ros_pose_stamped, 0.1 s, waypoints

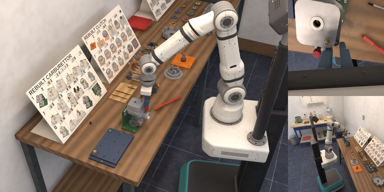R 449 99 984, 0 0 -100, -3 -100 0, 14. Base. Camera 287 1340 2119, 11 -75 -66, -99 -14 0
pose: {position: {x: 0.4488, y: 0.0988, z: 0.9842}, orientation: {x: 1.000, y: -0.014, z: 0.002, w: 0.002}}
gripper: {position: 0.0136}
base: {forward: 0.0000, left: 0.0000, turn_left: 0.000}

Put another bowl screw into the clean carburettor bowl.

pose: {position: {x: 0.4488, y: 0.0988, z: 0.9862}, orientation: {x: 1.000, y: -0.014, z: 0.002, w: 0.001}}
base: {forward: 0.0006, left: 0.0000, turn_left: 0.000}
